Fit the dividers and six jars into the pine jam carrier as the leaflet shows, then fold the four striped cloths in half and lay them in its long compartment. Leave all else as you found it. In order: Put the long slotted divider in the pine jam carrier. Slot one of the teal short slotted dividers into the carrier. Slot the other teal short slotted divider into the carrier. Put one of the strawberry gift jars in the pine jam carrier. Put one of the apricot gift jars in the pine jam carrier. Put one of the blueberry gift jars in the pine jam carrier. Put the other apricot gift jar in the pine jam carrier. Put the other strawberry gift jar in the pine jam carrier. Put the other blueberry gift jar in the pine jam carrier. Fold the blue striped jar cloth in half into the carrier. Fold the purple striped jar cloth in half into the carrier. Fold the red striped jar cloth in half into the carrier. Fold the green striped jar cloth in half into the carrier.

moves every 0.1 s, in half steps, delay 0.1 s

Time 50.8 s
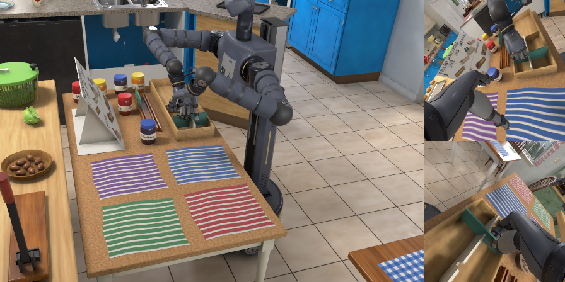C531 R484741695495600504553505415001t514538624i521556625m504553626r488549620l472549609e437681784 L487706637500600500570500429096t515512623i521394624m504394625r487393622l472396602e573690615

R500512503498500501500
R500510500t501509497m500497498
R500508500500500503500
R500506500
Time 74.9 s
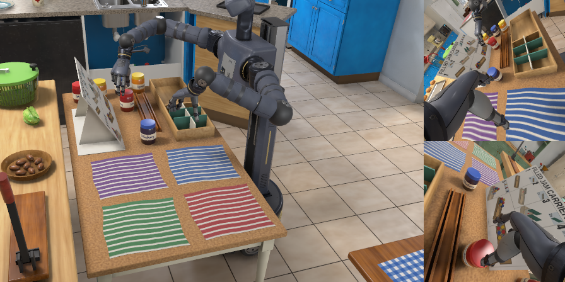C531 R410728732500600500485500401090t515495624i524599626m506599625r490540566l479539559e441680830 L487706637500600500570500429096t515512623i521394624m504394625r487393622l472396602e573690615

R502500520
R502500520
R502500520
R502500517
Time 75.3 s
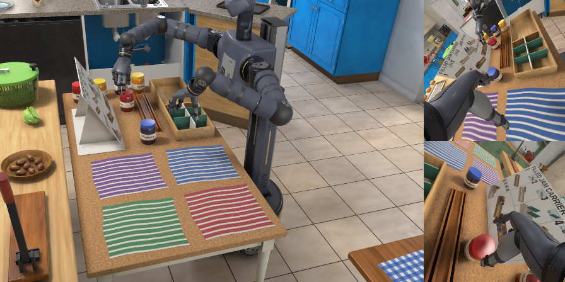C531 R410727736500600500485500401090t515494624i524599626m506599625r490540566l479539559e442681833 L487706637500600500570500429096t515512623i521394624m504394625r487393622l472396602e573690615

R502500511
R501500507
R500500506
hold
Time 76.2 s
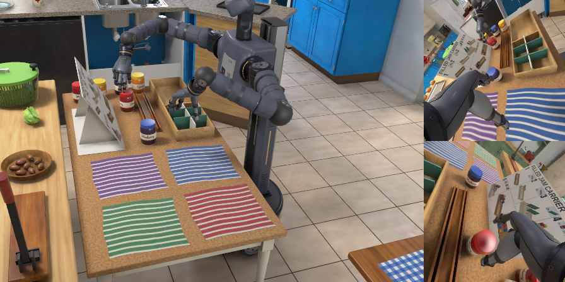C531 R411728739500600500485500401088t515495624i524599626m506599625r490540566l479539559e443681836 L487706637500600500570500429096t515512623i521394624m504394625r487393622l472396602e573690615

R500528500t500508501i500496501m500496500r500500499l500500499
R500530500t500498499i500500499m500499499r500500501l500500501e500502500
R500528500t500502500i500499500m500498500e500500500
R500520500t500509500i500496500m500494500r500500498l500501498e499508498
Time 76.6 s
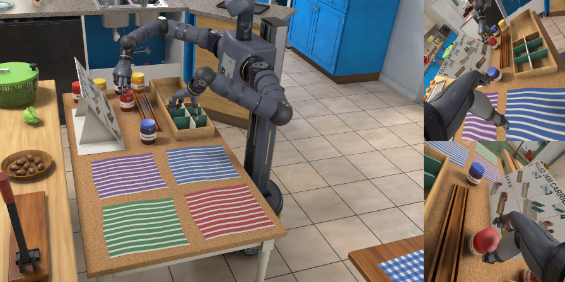C531 R411733739500600500485500401078t515502625i524595626m506595625r490540565l479539559e443683836 L487706637500600500570500429096t515512623i521394624m504394625r487393622l472396602e573690615

R501514502t500497499i500499499m500501500r499500500l501500500e499508498
Ri500501499r500500501l500500501
R500502500r500500501
Ri500501500m500501500
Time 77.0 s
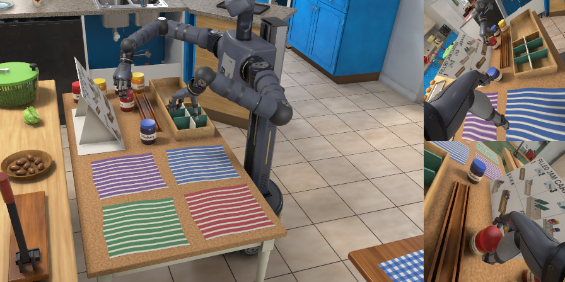C531 R411736739500600500485500401078t515501625i524594625m506594625r490540566l479539559e443684836 L487706637500600500570500429096t515512623i521394624m504394625r487393622l472396602e573690615

hold
Rt500506500i500495500m500496500
Rt500513500i500487500m500488500
Rt500513500i500487500m500488500
Rt500512500i500488500m500488500
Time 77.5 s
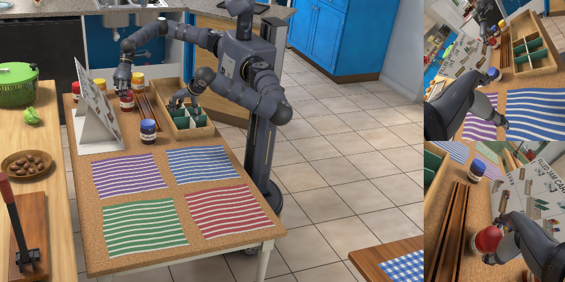C531 R411736739500600500485500401070t515505624i524589625m506590625r490540566l478539560e443684836 L487706637500600500570500429096t515512623i521394624m504394625r487393622l472396602e573690615

Rt501504500i500499500m500501500
Rt501513500i499496500m500498499r500500498l501500498
Rt502522498i499491500m500493499r500500497
Rt502523497i499490499m500491498r500500497l501500497
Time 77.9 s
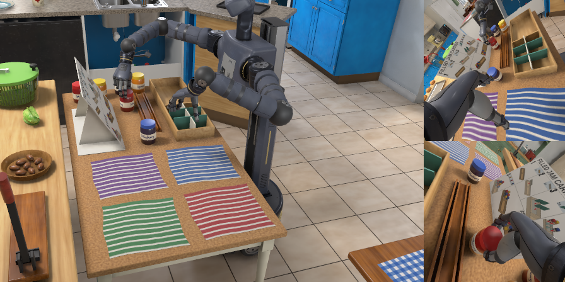C531 R411736739500600500485500401059t515510624i524584625m506584625r490540565l479539559e443684836 L487706637500600500570500429096t515512623i521394624m504394625r487393622l472396602e573690615

Rt502524497i499486499m500489498r500500497
Rm500488498r500500497l501500497
Rm500489498r500500497
Rr500500497l500500498
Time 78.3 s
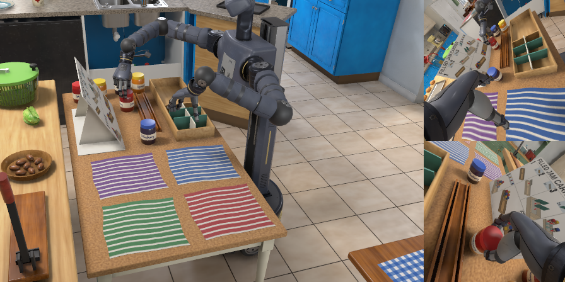C531 R411736739500600500485500401058t515511625i524584625m506584625r490540561l479539555e443684836 L487706637500600500570500429096t515512623i521394624m504394625r487393622l472396602e573690615

Rt502524496r500501497l500500498
R501500502
R501492502r500501498l500501498
R501482502
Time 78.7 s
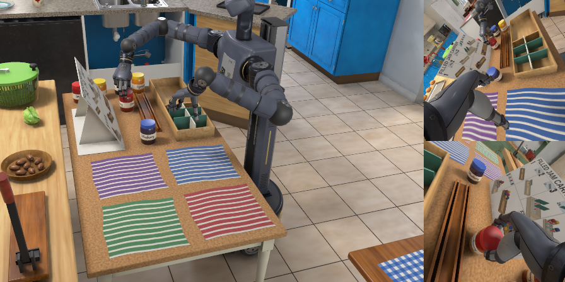C531 R411736739500600500485500401058t514511624i524584625m506584625r490541558l479539553e443684836 L487706637500600500570500429096t515512623i521394624m504394625r487393622l472396602e573690615

R500462500
R500442500r499501499l500501499
R502418499
R506408498
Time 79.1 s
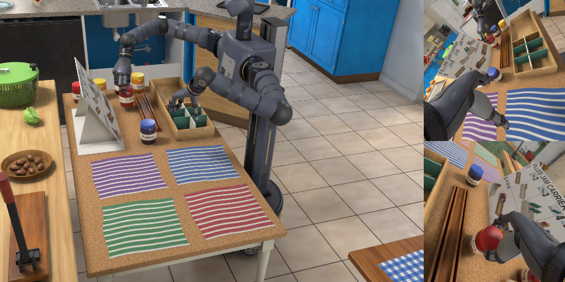C531 R411728739500600500485500401058t515511624i524584625m506584625r490542557l478541551e444682836 L487706637500600500570500429096t515512623i521394624m504394625r487393622l472396602e573690615

R523422487r500502499l500501499e502464493
R545450476e501470492
R566474466e499478490
R579488457e497480484
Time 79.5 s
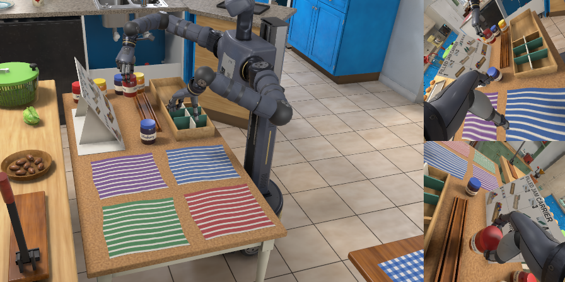C531 R417714736500600500485500401058t515511624i524584625m506584625r490543556l478542551e444675835 L487706637500600500570500429096t515512623i521394624m504394625r487393622l472396602e573690615

R585496454e494480478
R586496456e493480474
R586496456e492480470
R586496456e493474461
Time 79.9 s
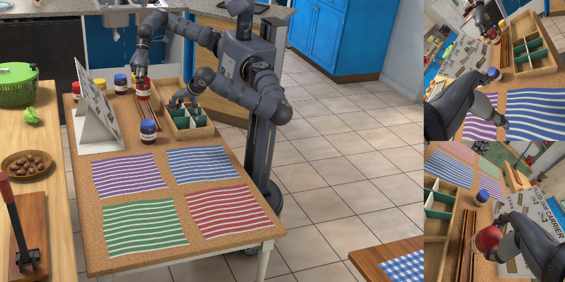C531 R435713726500600500485500401058t515511624i524584625m506584625r490543556l478542550e443671831 L487706637500600500570500429096t515512623i521394624m504394625r487393622l472396602e573689615

R586496456
R586496456
R585496454
R584496456
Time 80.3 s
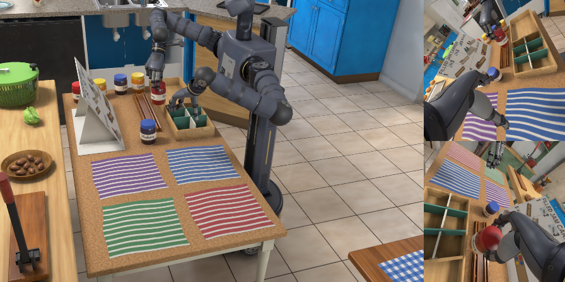C531 R454713716500600500485500401058t515511624i524584625m506584625r490543556l478542550e441666821 L487706637500600500570500429096t515512623i521394624m504394625r487393622l472396602e573690615

R585494457e499470432
R586496456e503466428
R586496456e508466421
R586496456e511468419
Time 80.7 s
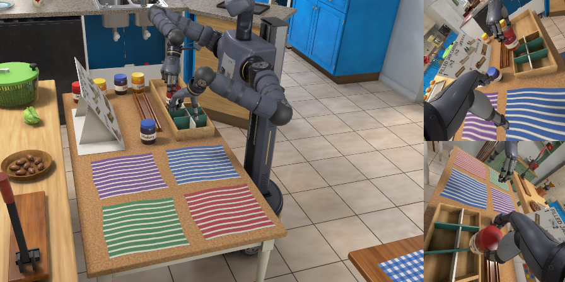C531 R472713707500600500485500401058t515511624i524584625m506584625r490543556l478542550e440659806 L487706637500600500570500429096t515512623i521394624m504394625r487393622l472396602e573690615

R584494456e517470416
R585496457e523472414
R585496457e530474413
R582496457e534476417
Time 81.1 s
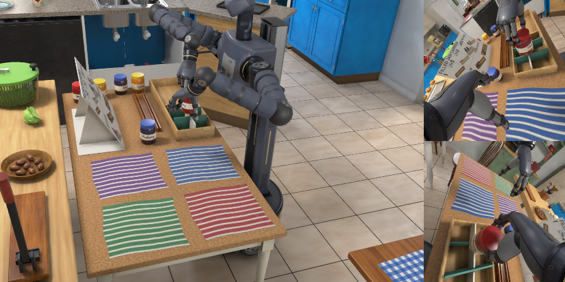C531 R490712697500600500485500401058t515511624i524584625m506584625r490543556l478542550e444653788 L487706637500600500570500429096t515512623i521394624m504394625r487393622l472396602e573689615

R562506467e527488434
R539514481e517498456
R517518493e506504476
R504516499e501506492
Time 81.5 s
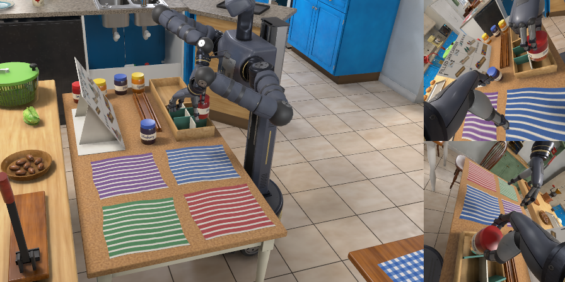C531 R502715691500600500485500401058t515511624i524584625m506584625r490543556l478542550e450650773 L487706636500600500570500429096t515512623i521394624m504394625r487393622l472396602e573690615

Re499504498
R501502502
hold
hold
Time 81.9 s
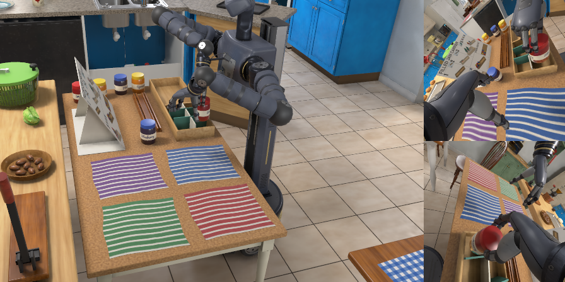C531 R502717691500600500485500401058t515511624i524584625m506584625r490543556l478542550e450651772 L487706637500600500570500429096t515512623i521394624m504394625r487393622l472396602e573690615

R498498501
R498502501
R498508501
R501514502
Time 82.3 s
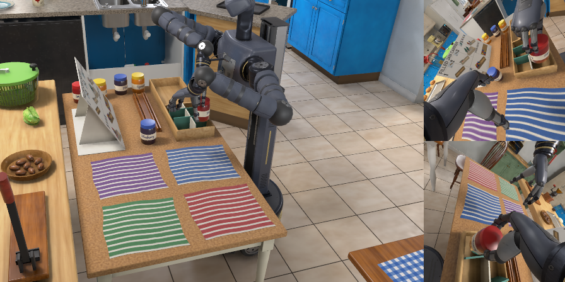C531 R502717691500600500485500401058t515511624i524584625m506584625r490543556l478542550e449651772 L487706637500600500570500429096t515512623i521394624m504394625r487393622l472396602e573690615

R501520502
R501524502
R498526501
R500526500
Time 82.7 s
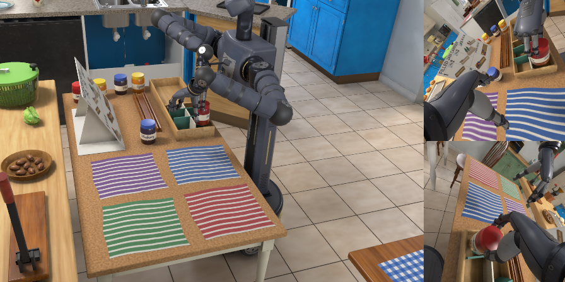C531 R502723691500600500485500401058t515511624i524584625m506584625r490543556l478542550e449654770 L487706637500600500570500429096t515512623i521394624m504394625r487393622l472396602e573690615

R501526502
R501526502e498512491
R501526502e498512491
R500526500e498514491
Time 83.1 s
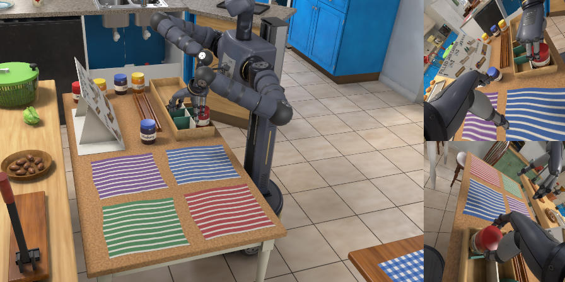C531 R502729691500600500485500401058t515511624i524584625m506584625r490543556l478542550e448657768 L487706637500600500570500429096t515512623i521394624m504394625r487393622l472396602e573689615

R500522500e498514494
R500516500e499510496
R501510502e499508496
R501504502e499502498
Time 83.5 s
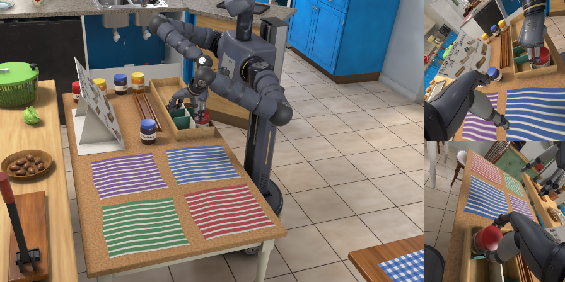C531 R502734691500600500485500401058t515511624i524584625m506584625r490543556l478542550e447660767 L487706637500600500570500429096t515512623i521394624m504394625r487393622l472396602e573690615

Re500498500
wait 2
R500502500t501512499i499493499m500495499
Rt501500500i500500501m500499500
R501502502t500499500i500502500m500502500
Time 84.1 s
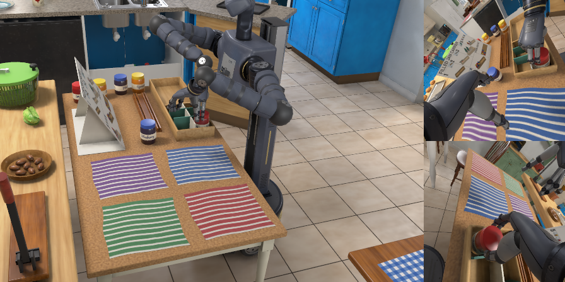C531 R502734691500600500485500401059t514510624i524584625m506584625r490543556l478542550e447661766 L487706637500600500570500429096t515512623i521394624m504394625r487393622l472396602e573689615

Rt500498500i500503500m500503500
Rt501497500i500504500m500504500
Rt501492500i500506500m500507500r500499502l500499501
Rt501494500i500504500m500504500r500496504l501498505
Rr500499505l500499504
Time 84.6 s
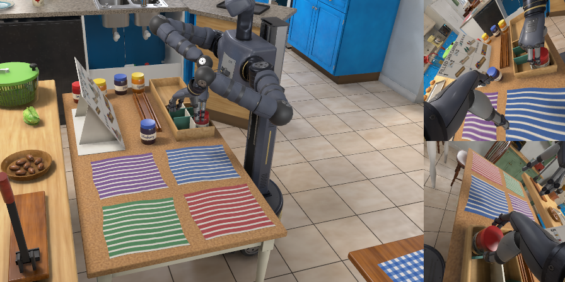C531 R502734691500600500485500401069t515505624i524590626m506589625r490543556l478542551e447661766 L487706637500600500570500429096t515512623i521394624m504394625r487393622l472396602e574689615

Rr500499503l500500504
Rr500501504l501499504
hold
Rt500501500r500500503l501499503
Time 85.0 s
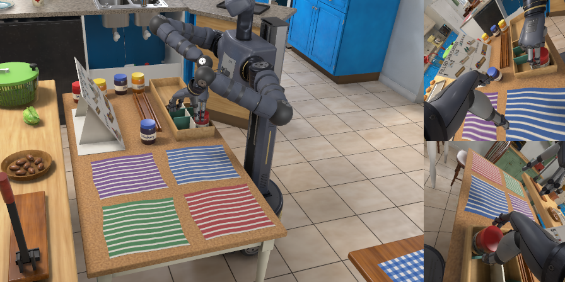C531 R502734691500600500485500401075t515502624i524592626m506591625r490541561l478540556e447661766 L487706637500600500570500429096t515512623i521394624m504394625r487393622l472396602e574689615

Rr500500502
R500494500
R500486500r500499501
R500470500r500499501
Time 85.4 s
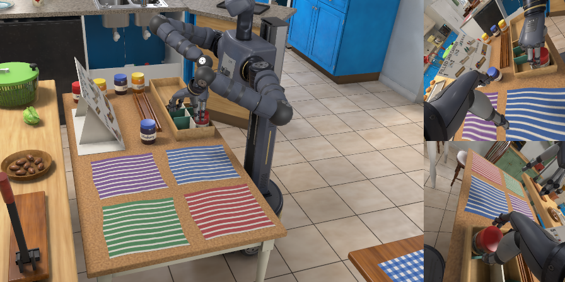C531 R502734691500600500485500401074t515502624i524592626m506591625r490541565l479539559e447660766 L487706637500600500570500429096t515512623i521394624m504394625r487393622l472396602e574689615

R500450500
R492440509
R480440526e497464551
R462454547500502500500t500499500m500501500e487474576
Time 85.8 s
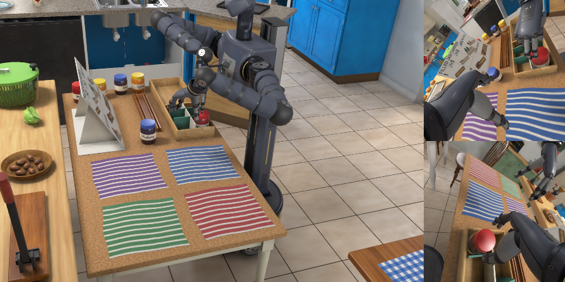C531 R501723692500600500485500401074t515502624i524592626m506591625r490540566l479539559e448655770 L487706636500600500570500429096t515512623i521394624m504394625r487393622l472396602e573689615

R443478569500504500500e475494599
R431494579t500498500i500502500m500502500e471510613
R429500583502504499500e477516622
R429502583502504499500t500498500i500502500m500502500e486522624
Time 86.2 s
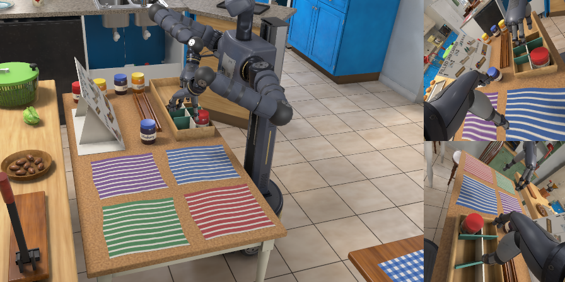C531 R489719707500600500483500402077t515501624i524593626m506593625r490540566l479539559e443653790 L487706637500600500570500429096t515512623i521394624m504394625r487393622l472396602e573690615

R431500582500504500500e497526627
R431500582501504502500t500498500i500502500m500502500e507530627
R431500582501504502500e517534626
R431500582500504500500t500498500i500502500m500502500e529538624
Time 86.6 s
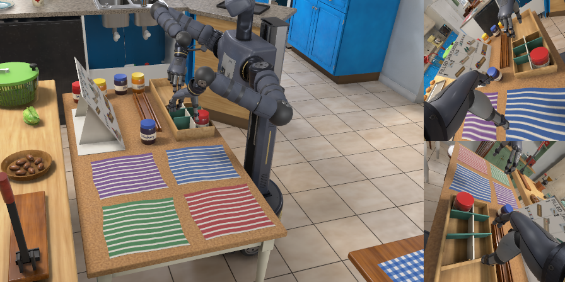C531 R474719725500600500480500402081t515499624i524595626m506595625r490540566l479539559e442659818 L487706637500600500570500429096t515512623i521394624m504394625r487393622l472396602e574690615

R431500582500504500500e538542619
R431498582503504500500e544542608
R429500583503504500500e550544597
R429500583501504502500e557542589
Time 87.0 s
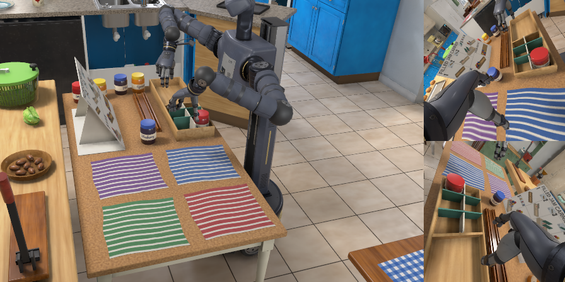C531 R459719743501600500477500403084t515497624i524596626m506596625r490540566l479539559e450668844 L487706637500600500570500429096t515512623i521394624m504394625r487393622l472396602e574690615

R429500583501504502500
R431498582500504500500
R430500581500504500500
R430500581501504502500
